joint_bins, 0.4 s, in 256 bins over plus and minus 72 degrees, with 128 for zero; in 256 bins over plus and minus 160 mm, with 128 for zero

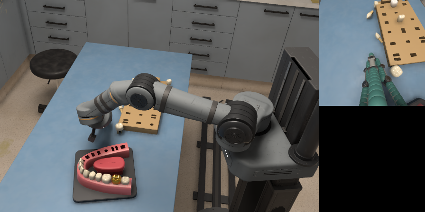R joints -51 75 76 60 -77 62 69, 547 -274 888, -16 -69 -71, -89 -20 40, 18. Torso joints 823. Base. Camera 505 818 1869, -13 -76 -64, -99 12 5

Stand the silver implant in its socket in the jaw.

150 105 106 141 159 139 68 0 128 128 128 128
